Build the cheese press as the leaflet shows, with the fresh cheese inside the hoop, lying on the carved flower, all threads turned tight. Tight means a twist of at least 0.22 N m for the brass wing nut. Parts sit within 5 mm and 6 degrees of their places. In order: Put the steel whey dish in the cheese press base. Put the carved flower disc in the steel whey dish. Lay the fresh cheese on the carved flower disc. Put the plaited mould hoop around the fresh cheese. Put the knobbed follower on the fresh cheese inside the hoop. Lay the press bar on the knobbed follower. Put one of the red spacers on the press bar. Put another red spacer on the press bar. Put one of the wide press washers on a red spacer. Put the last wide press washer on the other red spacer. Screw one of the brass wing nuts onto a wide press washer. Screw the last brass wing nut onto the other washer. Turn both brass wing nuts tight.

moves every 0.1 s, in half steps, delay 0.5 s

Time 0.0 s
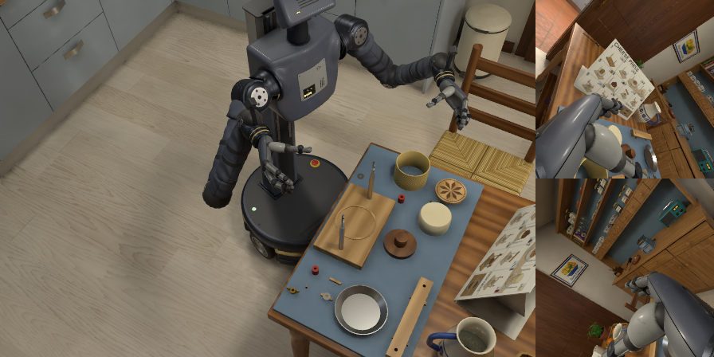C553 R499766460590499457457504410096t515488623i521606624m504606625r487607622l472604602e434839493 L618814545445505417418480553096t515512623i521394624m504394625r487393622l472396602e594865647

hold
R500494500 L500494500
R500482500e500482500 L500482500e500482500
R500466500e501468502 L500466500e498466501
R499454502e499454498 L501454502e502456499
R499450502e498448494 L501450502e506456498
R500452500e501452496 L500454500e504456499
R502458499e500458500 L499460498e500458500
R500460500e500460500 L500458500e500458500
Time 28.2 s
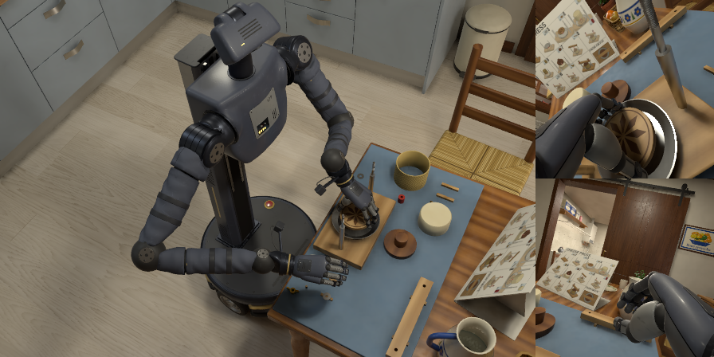C553 R526838425575565513564434460013t515533624i522561625m504561625r488562622l472564609e395812426 L543865483497600496418500558096t515509624i521398625m504398625r487402622l473407608e537848573

hold
hold
L500504500t499474504i499511503m501511501r501503500
L500502500t500492502i500504501m500504500r500501500l500499500
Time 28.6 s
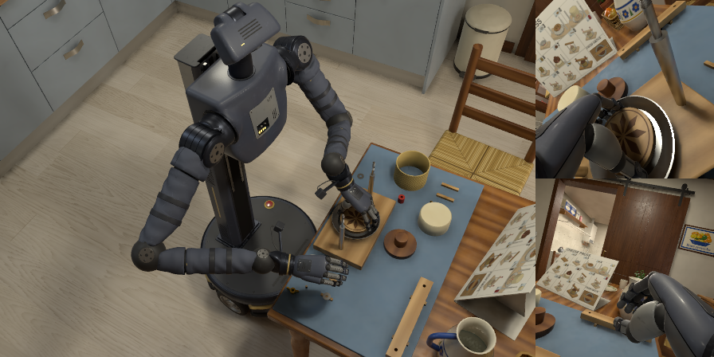C553 R526838425575564513564434460013t515533624i522561625m504561625r488562622l472564609e395812426 L543868483497600495418500558096t515509624i521398625m504398625r487402622l473406608e537849575

R499500498 L500500500t500501500i500499500m500499500r500499500
L500498500t500501500i500498500m500498500r500498500l500498499
Lt500502499i500497499m500497500r500497500l500497499
Lt500502499i500497499m500497500r500497500l500497499
Lt500502499
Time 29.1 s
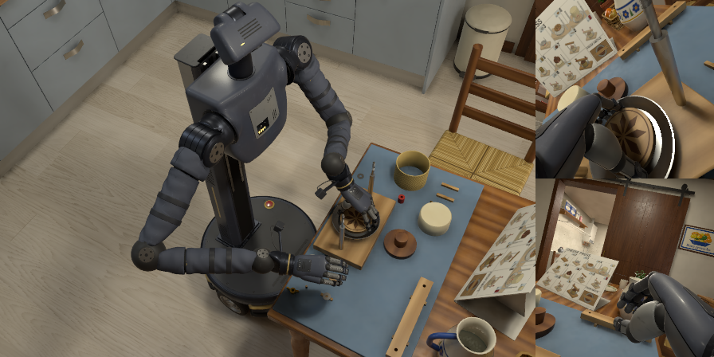C553 R526838425575564513564434460013t515533624i522561625m504561625r488562622l472564609e395812426 L543868483497600495418500557096t515510624i521398625m504398625r487401622l473406607e537849574

Li500497499m500497500r500498500
L502498499t500503499i500496498m500496499r500496500l500498499
L506478498498498501500t500510494i500487493m500489495r501490497l500488493
L515456495496494501500t500511493m501488494r501489496
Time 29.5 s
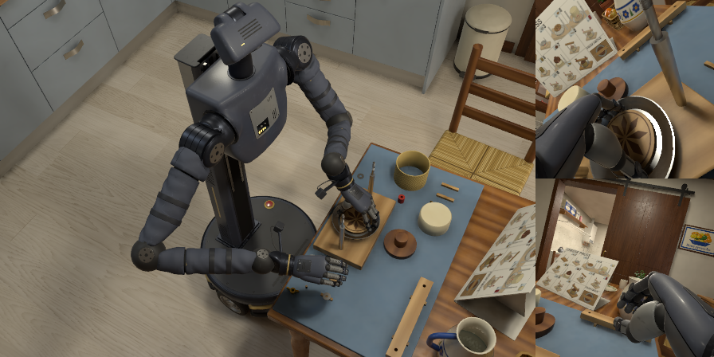C553 R526838425575565513564434460013t515533624i522561625m504561625r488562622l472564609e395812426 L543868483497600496418500557096t515512623i521396625m504395625r487398622l473403606e537849574

L534442488489488503500t500505497i501490495m500494497r500490495
L551438483481480506500t500499501i501495497m500500499r499496497l499496497e518486482
L563440481479476506500m500502501l499497498
L573446485477476507500i500497498
L578452489477476507500
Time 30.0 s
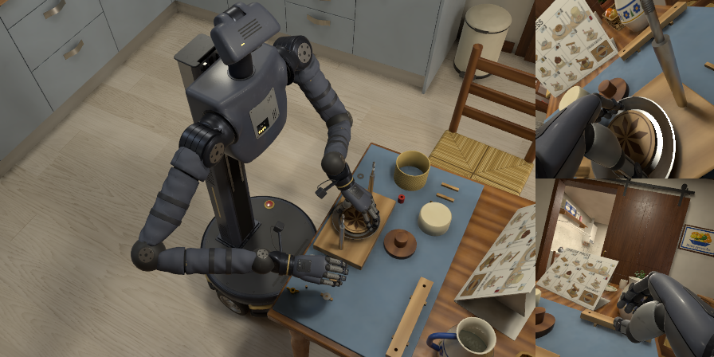C553 R526838424575565513564434460013t515533624i522561625m504561625r488562622l472564609e395812426 L544864483497600494417500556096t515519619i521390622m504387622r488391620l473395602e538848572

L583462498477476507500
L587476512476476505500
L589492525478474504500
L588508534478474504500e502506543
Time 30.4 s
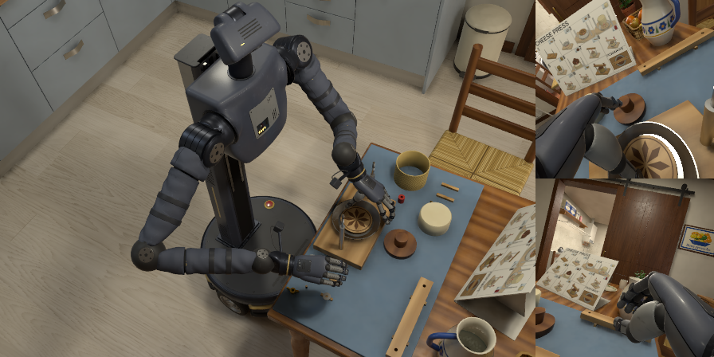C553 R526838424575565513564434460013t515533624i522561625m504561625r488562622l472564609e395812426 L556851478494598480410503543096t515520619i521387621m504385621r487385617l472390598e541845569

L584520537476476505500i500496497
L583530534476476505500
L583538525476476505500
L578544510478476504500
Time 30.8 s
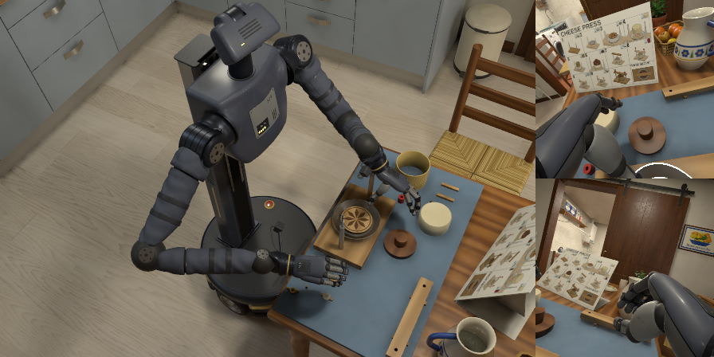C553 R526838424575564513564434460013t515533624i522561625m504561625r488562622l472564609e395812426 L575844478495592462403505525096t515520619i521388621m504385621r487385617l472388597e543844571

L570546496480478504500
L545546491486484502500
L519542492494492500500
L505524496
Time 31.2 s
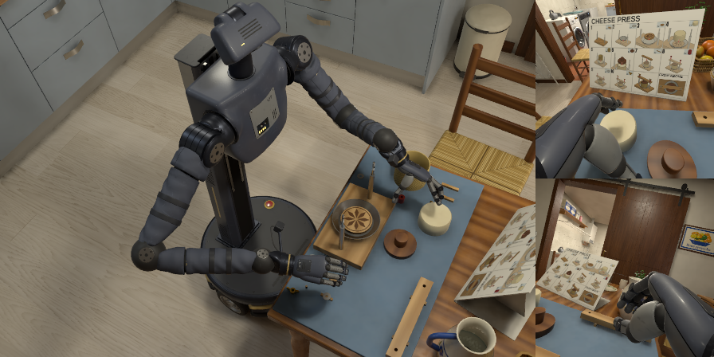C553 R526838425575565513564434460013t515533624i522561625m504561625r488562622l472564609e395812426 L592847485499585448400503508096t515520619i521388621m504385621r487385617l472388597e542846578

hold
L500500500
hold
L498504501
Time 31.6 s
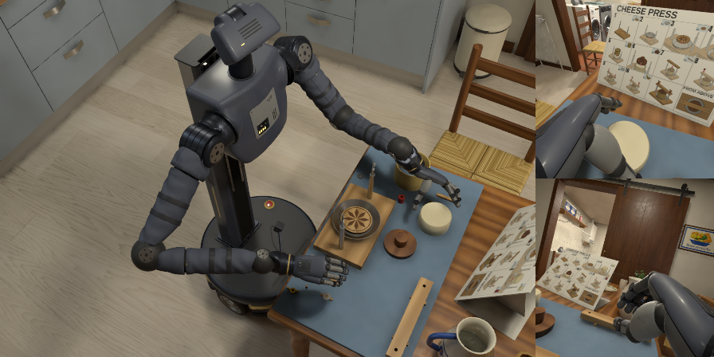C553 R526838424575565513564434460013t515533624i522561625m504561625r488562622l472564609e395812426 L607858484505577436400499492096t515520619i521387621m504385621r487385617l472388597e538848578

L498516501
L498528501
L498534501e494504508
L500536500e494502508
L500528500
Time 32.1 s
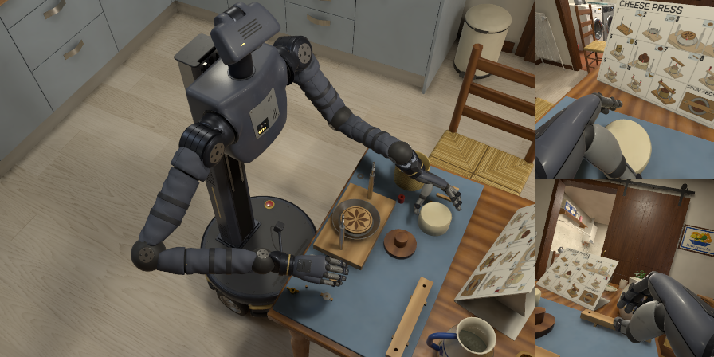C553 R526838424575565513564434460013t515533624i522561625m504561625r488562622l472564609e395812426 L608860484506577436400500491096t515520619i521387621m504385621r487385617l472388597e538848578

L500520500
L500512500
hold
Li501495497
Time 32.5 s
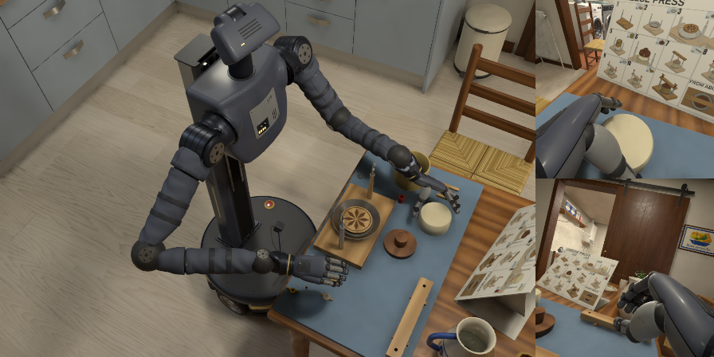C553 R526838425575565513564434460013t515533624i522561625m504561625r488562622l472564609e395812426 L608866484506577436400500491096t515520619i521387621m504385621r487385617l472388597e536849579

Li501495496
Lt500495503i500507503m500505503r500503502l500509506
Lt500487505i500512504m500513504r500511505l500514509
Lt500487505i500506503m500513504
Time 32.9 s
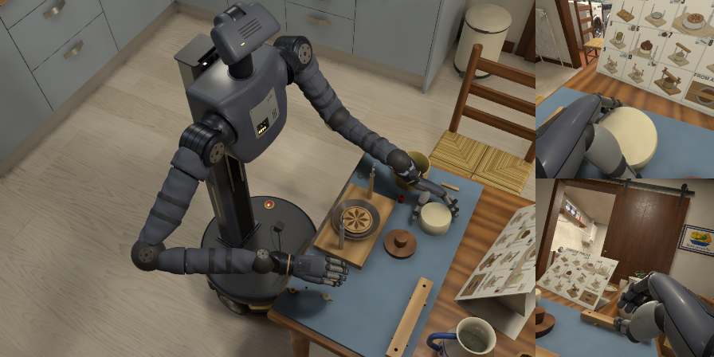C553 R526838425575565513564434460013t515533624i522561625m504561625r488562622l472564609e395812426 L608870484506577436400500491096t515520619i521387621m504385621r487385617l472388597e535849579

Lt500496501m500511501r500510503
Lt500502499m500506500r500507501
L500500500t500501499i500502501m500499500r500505500
Lt500490503i499507503m500501501l500499500
Lt500478505i499512504m500505501
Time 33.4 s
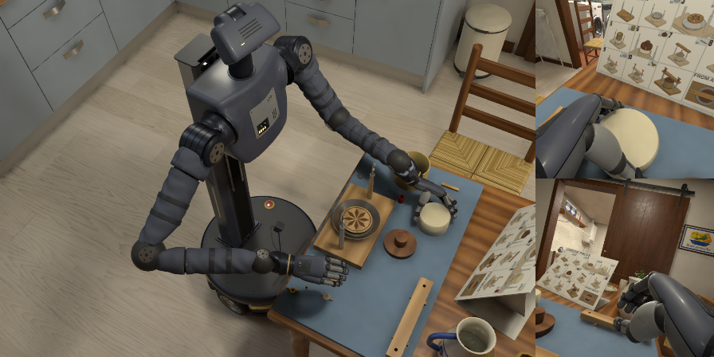C553 R526838425575565513564434460013t515533624i522561625m504561625r488562622l472564609e395812426 L608870484506577436400500491096t515514622i521394624m504397625r487394621l472401605e535849579

Lt500471504i499516504m500508500
Lt501473503
Lt501473504i499517504m500510500r500502500l501500500
Li499518504
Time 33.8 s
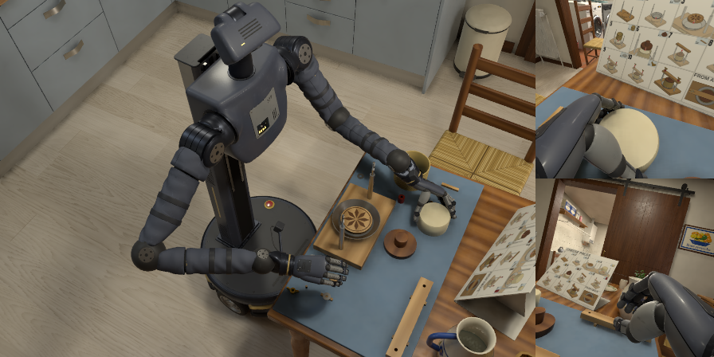C553 R526838425575565513564434460013t515533624i522561625m504561625r488562622l472564609e395812426 L608870484506577436400500491096t515514622i521395624m504400625r487401622l472402606e535849579

Lt501474503
L500498500l499500500
L498476501
L492448502500498500500
L477420507501496502500m501511500r501504501
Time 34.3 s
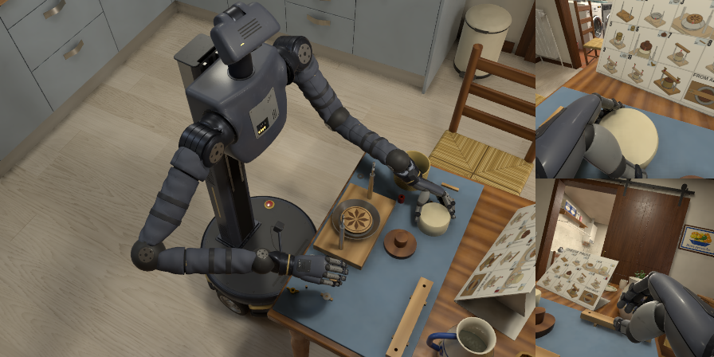C553 R526838425575564513564434460013t515533624i522561625m504561625r488562622l472564609e395812426 L607870484506577436400500491096t515510623i521397625m504401625r487403621l473403606e535849579

L462406511503496503500t502474503i499514501m502518499r501505501l500501501
L450402507506496505500t502473504i499514501m502519499l500504502e513492481
L438412496508494506500e516488470
L427432478508494506500e523484466
L416450465506496505500e528480467
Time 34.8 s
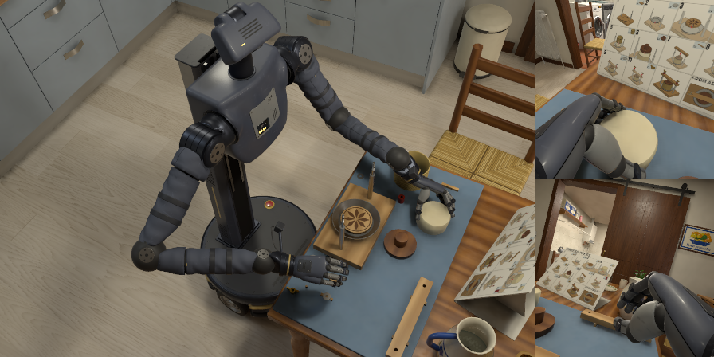C553 R526838424575565513564434460013t515533624i522561625m504561625r488562622l472564609e395812426 L607865485506577436400500491090t514506624i521401626m503400625r487403621l472404606e536849579

L410470456505496503500t501472503i498505500r500504500e528478469
L409488454502494499500e527476471
L406502459498494499500e509490474
L403510469494494495500e480508475
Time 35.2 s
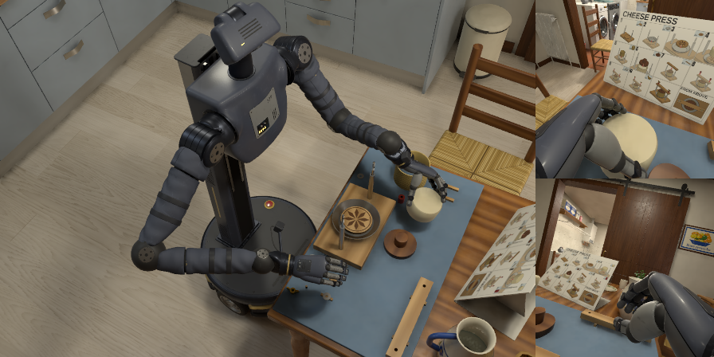C553 R526838425575565513564434460013t515533624i522561625m504561625r488562622l472564609e395812426 L594844485506580440401497486088t515507625i522408627m502400626r487404622l472407608e539847573

L402516492492494494500e457524490
L403520517492494494500t499473503m503520499r501506501e452530512
L412522541493494496500e456530534
L429524555495496497500e462526547
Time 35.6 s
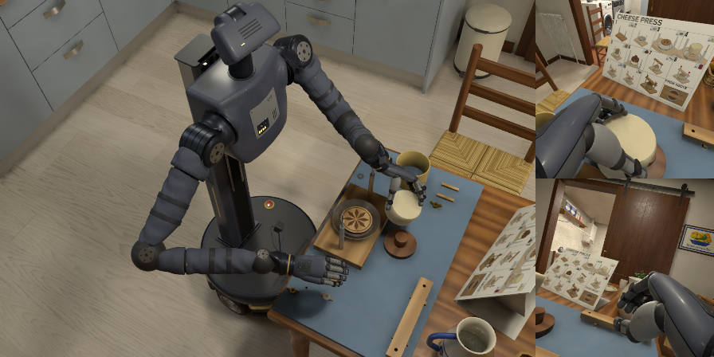C553 R526838424575565513564434460013t515533624i522561625m504561625r488562622l472564609e395812426 L574840476508581443402496481088t516507625i522408627m502400626r487403622l472408608e543843567

L453528545498498499500e472520546
L475530528500498500500e483512534
L489518514e493504519
R500500500 L497504503
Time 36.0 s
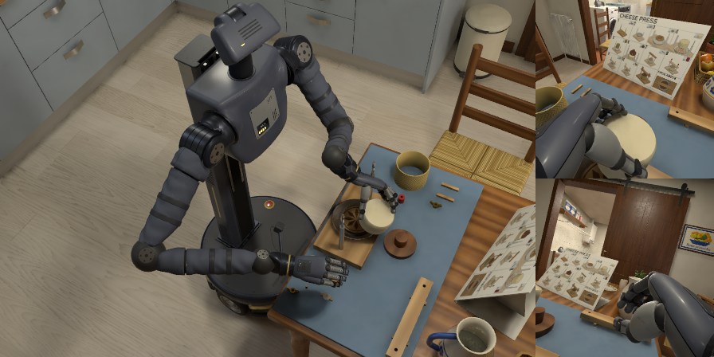C553 R526838424575564513564434460013t515533624i522561625m504561625r488562622l472564609e395812426 L553844475515578439403500476088t516507625i522408627m502400626r487403622l472408608e533849569

hold
Lt499474503m504521499r501505501
L501498502499500498500
L499498504496500493500
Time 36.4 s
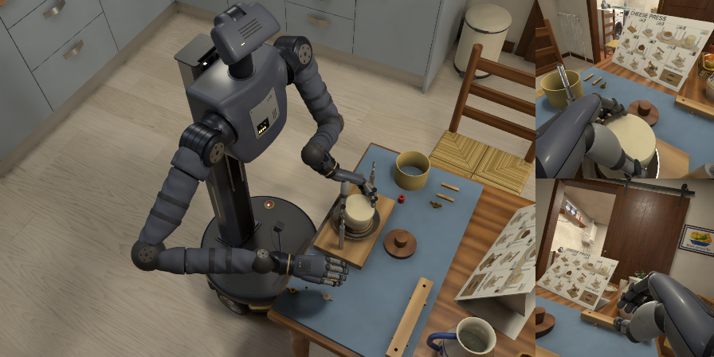C553 R526838425575565513564434460013t515533624i522561625m504561625r488562622l472564609e395812426 L544851484517576438403500474088t515507625i522408627m502400626r487403622l472408608e529852576

L495496506490500486500
L493496506485500479500
L496498507483500478500
L497508505487500483500
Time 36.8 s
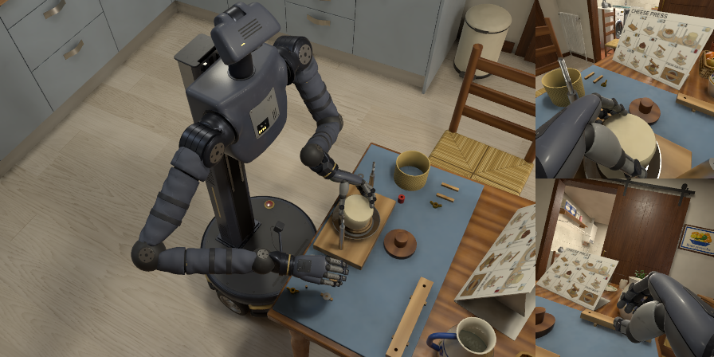C553 R526838425575565513564434460013t515533624i522561625m504561625r488562622l472564609e395812426 L544851484517576438403500474088t515507625i522408627m502400626r487403622l472408608e529852576

L497516503493500490500
L499520502e503500511
L499518502e504498507
hold
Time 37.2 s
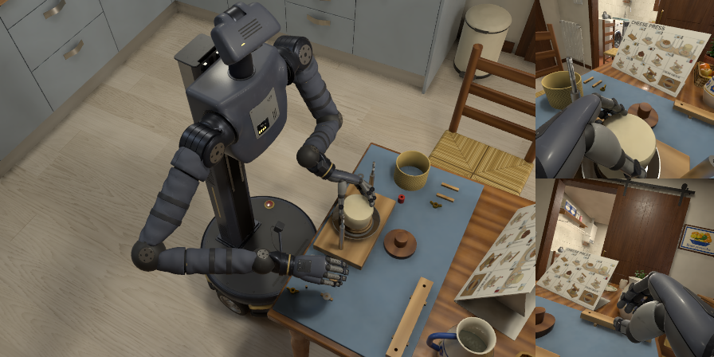C553 R526838425575565513564434460013t515533624i522561625m504561625r488562622l472564609e395812426 L544851485526568432404510473088t514507625i522408627m503399626r487403622l472408608e528853582

hold
hold
hold
L500500500t500481503i498504500m502516500r500504501
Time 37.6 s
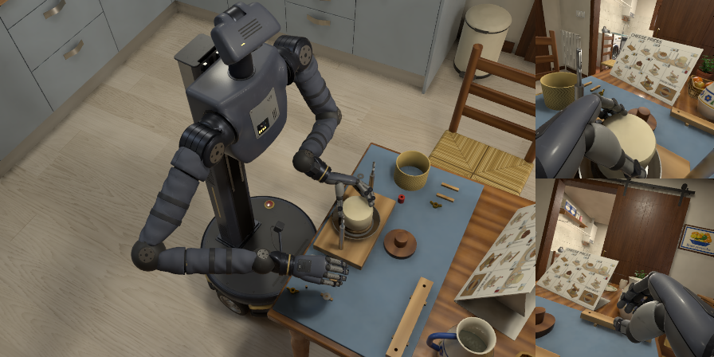C553 R526838425575565513564434460013t515533624i522561625m504561625r488562622l472564609e395812426 L544854485530563429405515473088t514507625i522408627m503399626r487403622l472408608e528853585

Lt500494501i499501500m501505500r500501500
Lt500501500i500499500m500499500r500499500l500499500
Lt500501499i500497500m500498500r500498500l500498499
Lt500502499i500496500m500497500r500497500l500497499
Lt500503499i500496500m500496500r500496500l500495498
Lt501512494i500484494m501488494r501485495l500487493
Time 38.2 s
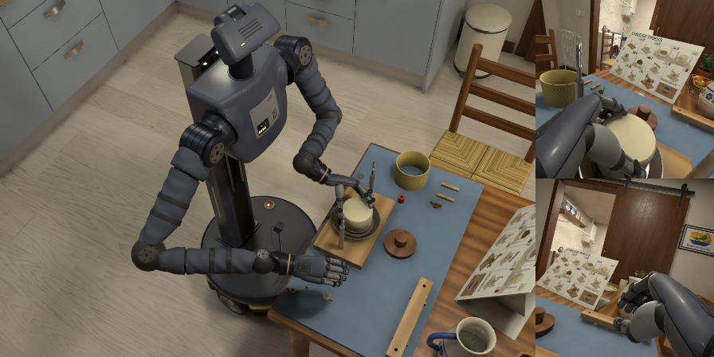C553 R526838425575565513564434460013t515533624i522561625m504561625r488562622l472564609e395812426 L544855485530563429405515473090t514508624i522408627m502399626r486403622l472408608e528853586

Lt499514493i499484493m501488493r501486494l500480487
Li499484492m501489493r501490495l500484489
Li500489494r500492495
Lt502502498
Lt502501499
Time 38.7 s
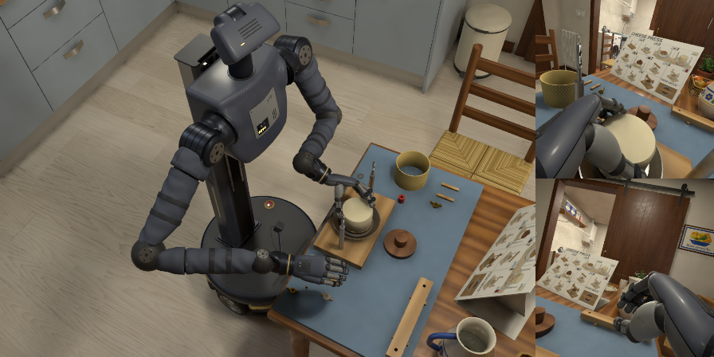C553 R526838425575565513564434460013t515533624i522561625m504561625r488562622l472564609e395812426 L543855485530563429405515473096t514512623i522403626m502394625r486398622l472404607e528853586

L500496500
L500474494502504499500
L503452482506510498500
L509440460511520497500
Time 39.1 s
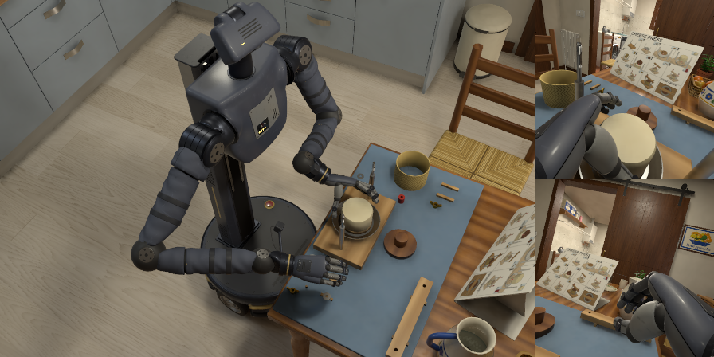C553 R526838425575565513564434460013t515533624i522561625m504561625r488562622l472564609e395812426 L543855485530563429405515473096t513524616i521383617m503381618r487382615l473389597e528853586

L518438442515528495500e550474443
L537438456517530495500e568462461
L557438481519532494500e577454492
L569442508519534494500e580450524
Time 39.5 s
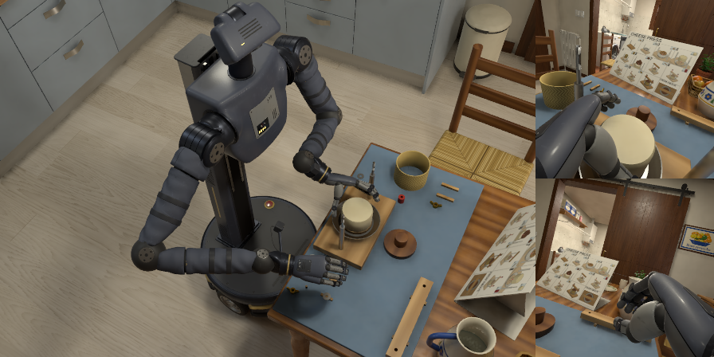C553 R526838425575565513564434460013t515533624i522561625m504561625r488562622l472564609e395812426 L543853484529564429405515474096t515525616i521382616m503381617r487380613l473389597e529852585

L573448526517532495500e578444545
L574454536517532495500l499497497e573438562
L571462541519532494500e565434570
L568468546519532494500e555432578
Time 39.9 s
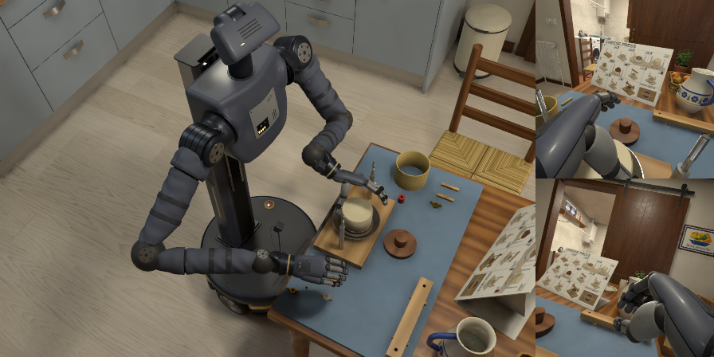C553 R526838424575564513564434460013t515533624i522561625m504561625r488562622l472564609e395812426 L549838474517572432402521498096t515525615i521381616m503381617r487380613l473389597e543844575

L567472551517532495500
L567480555517532495500
L564488560517532495500
L556498562517532495500
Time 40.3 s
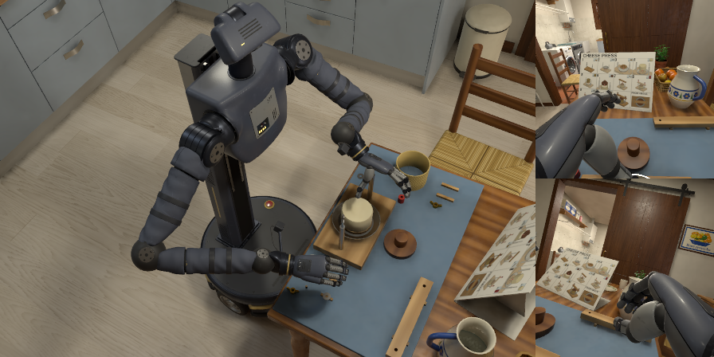C553 R526838425575565513564434460013t515533624i522561625m504561625r488562622l472564609e395812426 L565828481504581441406523525096t515525615i521381616m504381617r487380613l473389597e559831587

L549510565517532495500
L543524566517534495500
L537534566517534495500
L528544565517532495500
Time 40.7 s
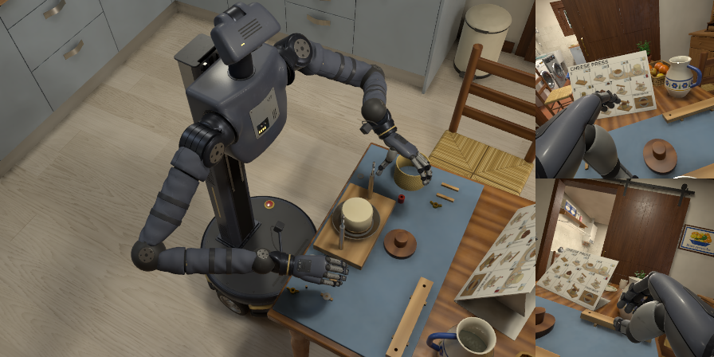C553 R526838425575564513564434460013t515533624i522561625m504561625r488562622l472564609e395812426 L579823493495588453417522551096t515525615i521381616m504381617r487380613l473388597e567816605

L521550563517532495500
L516554560517534495500l499497497
L513556557517534493500
L510558553517532493500
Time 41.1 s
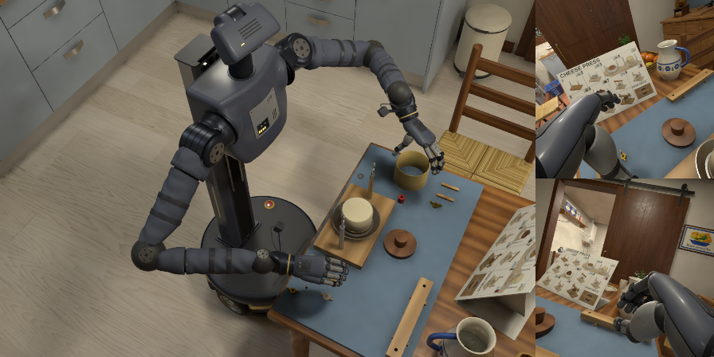C553 R526838425575564513564434460013t515533624i522561625m504561625r488562622l472564609e395812426 L590826508488594468434517573096t515525615i521381616m504381617r487380613l473388597e565806619

L506556548517530495500
L505550536513522496500
L502542522508512498500
L501524510
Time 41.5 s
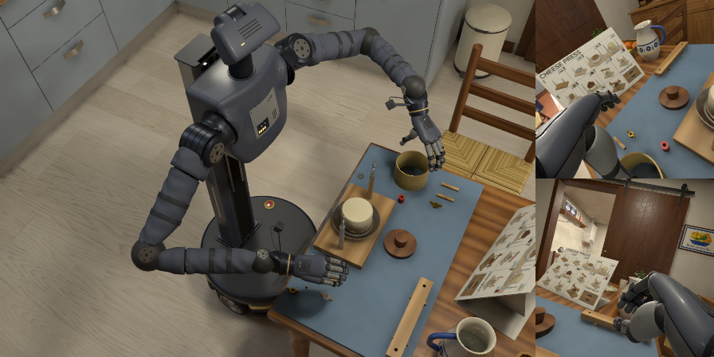C553 R526838425575565513564434460013t515533624i522561625m504561625r488562622l472564609e395812426 L594837522486598483455509589096t515525615i521381616m504381617r487380613l473388597e563802627

hold
hold
hold
L498514501499502498500
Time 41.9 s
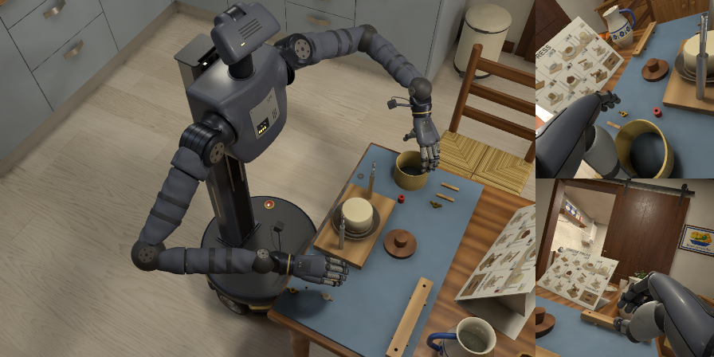C553 R526838425575565513564434460013t515533624i522561625m504561625r488562622l472564609e395812426 L596849532488599496473500596096t515525615i521381616m504381617r487380613l473388597e561802628

L498530501
L500536500l499497497
L500534500
L500528500
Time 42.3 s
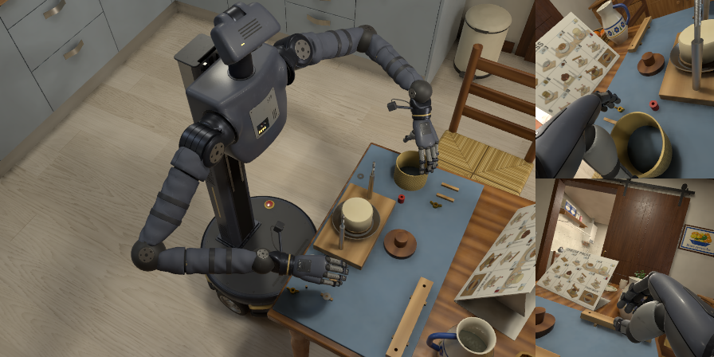C553 R526838425575565513564434460013t515533624i522561625m504561625r488562622l472564609e395812426 L596851533488599497474500596096t515525615i521381616m504381617r487380613l473388597e561802628

L500520500
L500510500
hold
hold
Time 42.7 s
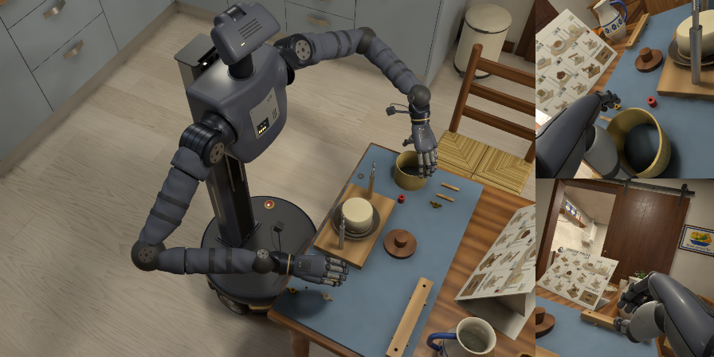C553 R526838425575565513564434460013t515533624i522561625m504561625r488562622l472564609e395812426 L596858533489599497475500597096t515525615i521381616m504381617r487380613l473388597e560805628

Lt500498502i500504503m500504503r500503503l499507505
Lt500489507i500511508m500512508r500511507l500510507
Lt500488507i500512507m500512507r500512507
Lt500490505i500512506m500512504r500513505
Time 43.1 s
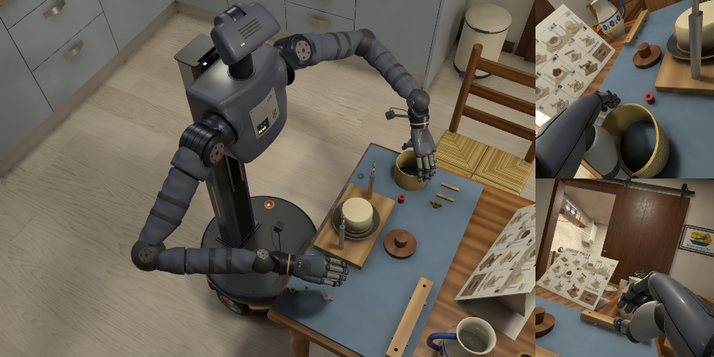C553 R526838425575565513564434460013t515533624i522561625m504561625r488562622l472564609e395812426 L596861533489599497474500597096t515525615i521381616m504381617r487380613l473388596e560806628

Lt500495502i500502501m500501501r500505502
Lt500486504i499506502m501502500r500504501
Lt500475506i499511503m501504500
Lt501467506i499516504m500508500
Lm500508501r500504501
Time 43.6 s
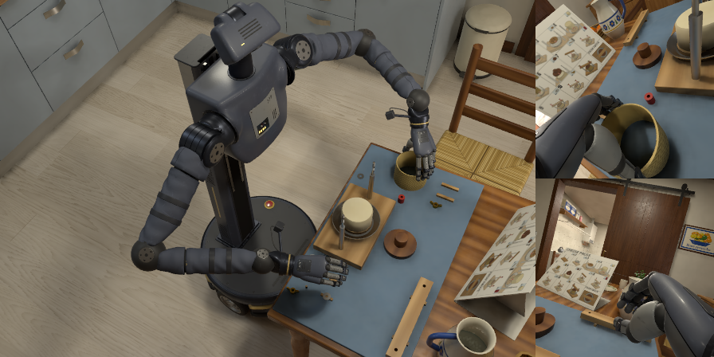C553 R526838425575565513564434460013t515533624i522561625m504561625r488562622l472564609e395812426 L596861533489599497474500597096t515518621i522390623m503392624r487393621l473398603e560806628

hold
Lr501504501
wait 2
Rt500499501i500503501
Rt499489502i500514503m500507502r500496497l501499499
Rt499474502i501526502m500522503r501482483l504488494
Rt500463499i502536499m501533502r502478465l506478479
Rt501467496i502527497m502532499r503485455l506477461
Ri501517496m502524497r501498468l501490462
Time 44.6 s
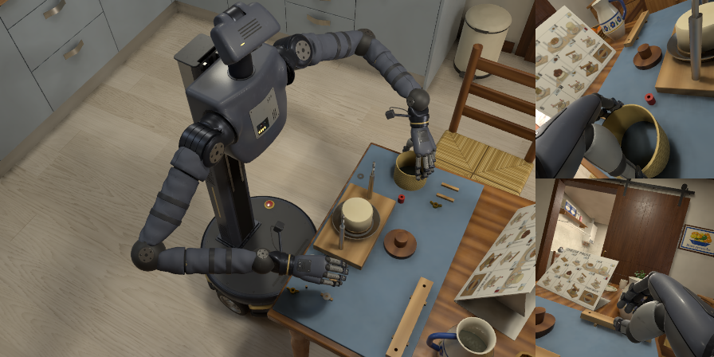C553 R526838425575564513564434460014t515532625i522561626m504561625r488562622l472564609e395812426 L596861533489599496474501597096t515516622i522391623m504392624r487396622l473398603e560806628

Rr500503485l501499475
Rr500500495l500502490
Rr500500495
Rr500500498
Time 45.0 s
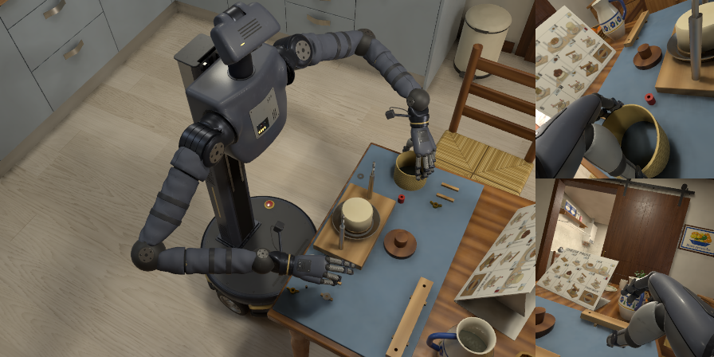C553 R526838425575564513564434460076t515501626i523595627m505589628r490540593l478544594e395812426 L596861533489599496474501597096t515516622i522391623m504392624r487396622l473398603e560806628

Rr500500498
hold
hold
hold
